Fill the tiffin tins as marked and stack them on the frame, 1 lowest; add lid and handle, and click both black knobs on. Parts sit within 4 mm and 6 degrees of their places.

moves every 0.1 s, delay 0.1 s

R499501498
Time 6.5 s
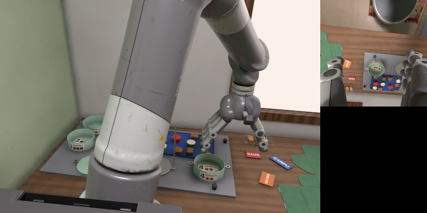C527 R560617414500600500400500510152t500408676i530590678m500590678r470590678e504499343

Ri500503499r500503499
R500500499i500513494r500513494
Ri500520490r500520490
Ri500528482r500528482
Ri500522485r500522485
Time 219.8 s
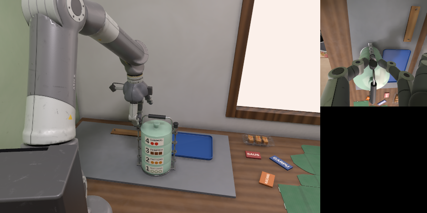C527 R479632478501600509516491598026t500475676i530622659m500523678r470624658e447517387

hold
R501499499m500501500
R501492499r500502498
R500487499r500503497
R499490498
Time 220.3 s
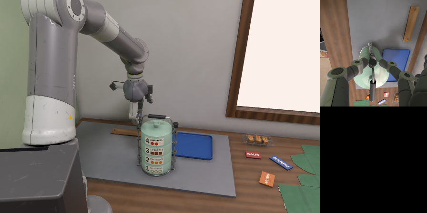C527 R479628478501600509516491598027t500474676i530624657m500524678r470622659e447517385

R500497499
hold
hold
hold
hold
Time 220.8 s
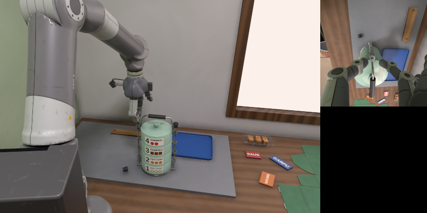C527 R479628478501600509516491598027t500474676i530624657m500524678r470622659e447516385

Rr500502498
Rt500505500m500496500
hold
Rm500496500r500503497
Rt500504500m500496500
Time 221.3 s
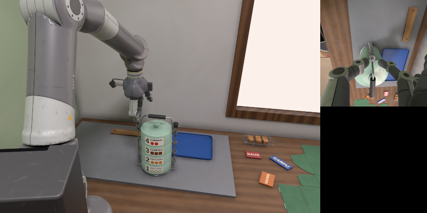C527 R479628478501600509516491598020t500478676i530624657m500521678r470621660e447516385

Rt500504500m500496500
Rt500504500m500496500
Rt500504500m500496500
Rt500504500m500496500
Rt500504500m500496500
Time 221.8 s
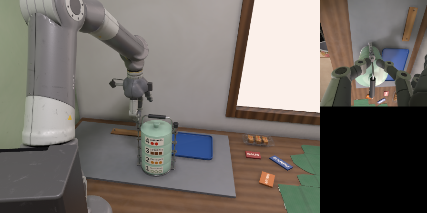C527 R479628478501600509516491598008t500483676i530624657m500515678r470621661e447516385

Rt500504500m500496500
Rt500504500m500496500
Rt500504500m500496500
Rt500504500m500495500
Rt500499500m500499500
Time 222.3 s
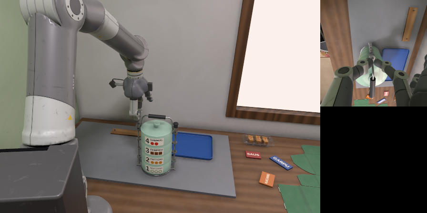C527 R479628478501600509516491598000t500488676i530624657m500510678r470621661e447516385

R500502498t500510496i500497503m500485493r500502498
R500505498t500523488i500494505m500466480r500499501
R500508499t500534479i500493506m500452464r500496503
R500509499t500527484i500492506m500460473r500489508
R500509499t500521488i500492506m500468479r500491507
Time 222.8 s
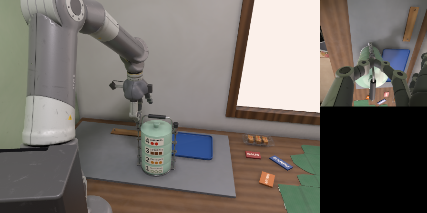C527 R479632478501600509516491598000t500491674i530617663m500506676r470613666e447517386

R500508498t500515492i500492506m500475486r500492505
R500508498t500509495i500492505m500483491r500492505
R500510498t500506497i500492505m500488494r500497502
R500510498t500502499m500493497
R500510498t500500501i500502499m500497500r500504497
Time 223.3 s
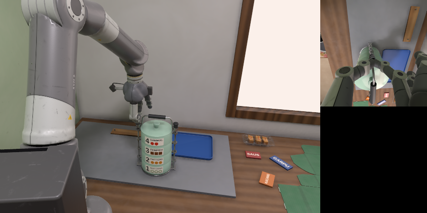C527 R479632478502600510516490598000t500492673i530606671m500505675r470607671e447517387

Ri500507496r500507495
Ri500509494r500508494
Rt500501501i500507495r500507495
R501504498
R501494499
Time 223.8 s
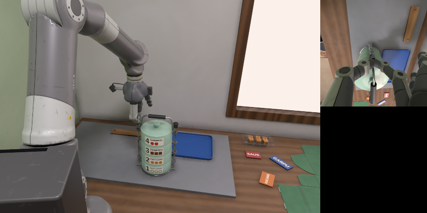C527 R479632478502600509516491598000t500492674i530616664m500506676r470615665e447517387

R501490499m500496499
R500490498i500499501r500499500
R500494498t500500499i500501500m500497498r500500499
Rt500493500i500504497m500506500r500504497
Rt500485501i500508494m500515501r500509493
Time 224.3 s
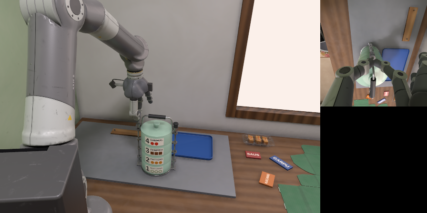C527 R479628478501600509516491598000t500488675i530617663m500509677r470616664e447516385

Rt500484501i500507493m500516501
Rr500506495
Ri500503497
Ri500503497
Ri500503497m500501500
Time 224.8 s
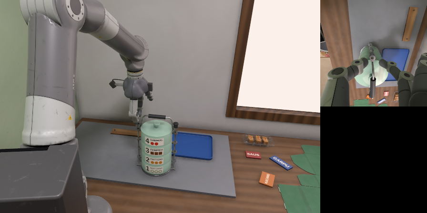C527 R479628478501600509516491598029t500473676i530620661m500525678r470625656e447516385

R500504499i500503497
R500510499i500503497
R500512499i500503497
R500509499
R500505498i500506494
hold
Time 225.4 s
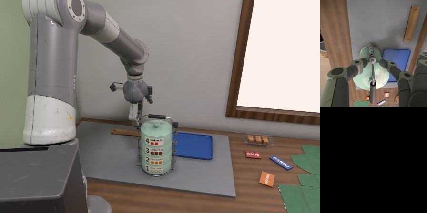C527 R479633478501600509516491598029t500473676i530618663m500525678r470625656e447517387

hold
Rt500501500m500499500
Rt500510500m500490500
Rt500503499i500505495m500496499r500498502
Rt500503499i500503497m500496499r500495504
Rt500505500i500506495m500494500r500499500
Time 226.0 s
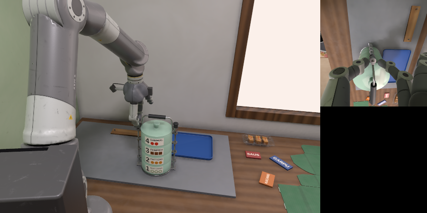C527 R479633478501600509516491598019t500478676i530619662m500520678r470625657e447517387

Rt500504500m500496500r500501499
Rm500496500
Rm500499500
Rt500501500i500499500m500497499r500497502
Rt500503500i500500499m500498500r500499500
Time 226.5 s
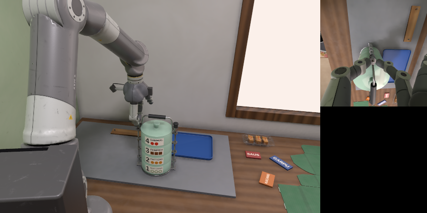C527 R479633478501600509516491598011t500481676i530624657m500515678r470625657e447517387

Rt500501500i500499500m500497499r500499501
Rt500501500i500497502r500497503
Rt500501500i500501500m500499500r500501500
Ri500499501m500499500r500498502
Ri500502499r500502498
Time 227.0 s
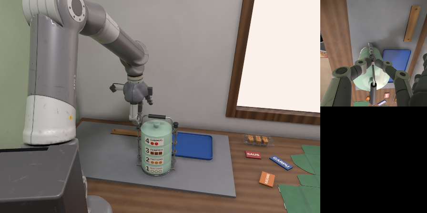C527 R479633478501600509516491598007t500483676i530623658m500513677r470623659e447517387

Rt500501500i500497502m500499500r500499501
Ri500501499r500502498
Rt500501500i500497502m500499500r500498502
R500501499i500503497m500502501r500501499
R500502499m500502501r500503497
hold
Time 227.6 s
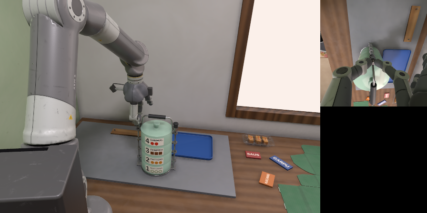C527 R479633478501600509516491598006t500484676i530623658m500513678r470622659e447517387

R500500498
R500499498r500504497
hold
Rr500502498
R500500499
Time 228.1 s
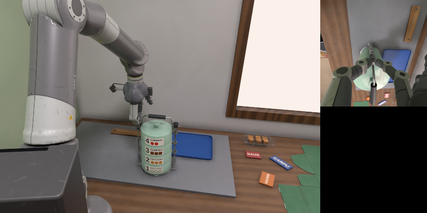C527 R479633478501600509516491598006t500484676i530624657m500513678r470625657e447517387

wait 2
R493494496501499501500t500495500m500505500
R484491493501498503500t500488500m500512500
R470506488501496506500
R458526484502494510500
R452536482502493512500
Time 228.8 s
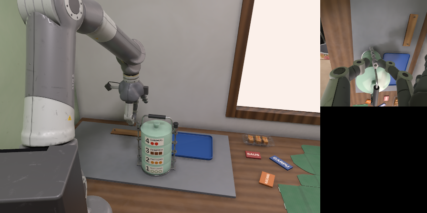C527 R469634475494599510512491599025t500475676i530624657m500523678r470625657e447515383

R451537481502493512500
R451538481501493512500
R451539481501493512500
R451538481501493513500
R451538481501493513500
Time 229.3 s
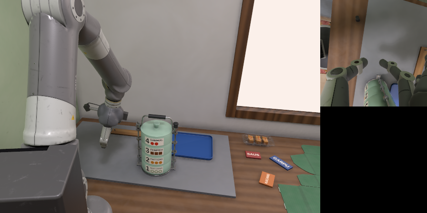C527 R439656463469595509500490600030t500472676i530624657m500525678r470625657e449518388

R450538482500493513500e505519535
R450538482500493513500e506523538
R452537483500494512500
R457535484499495511500
R466531487499495509500
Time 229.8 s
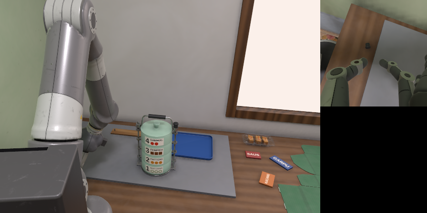C527 R415674454450587503490491599030t500472676i530624657m500525678r470625657e452528404

R476525491500497507500
R488514495501499504500
R497505497
hold
hold
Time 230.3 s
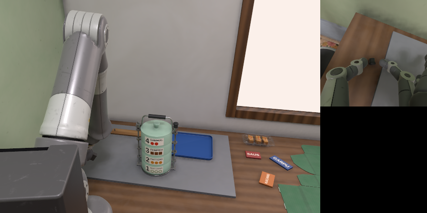C527 R406683451443582501487490599030t500472676i530624657m500525678r470624657e455534411

hold
hold
R499509499500497501500
R498517499500495501500
R499518499500496500500
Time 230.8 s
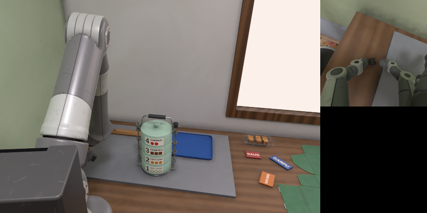C527 R406686451443582498483491598030t500472676i530624657m500525678r470624657e456537414

R499513499
R499507498
hold
Rt500507501m500491500
Rt500510501m500488500
Rt500510501
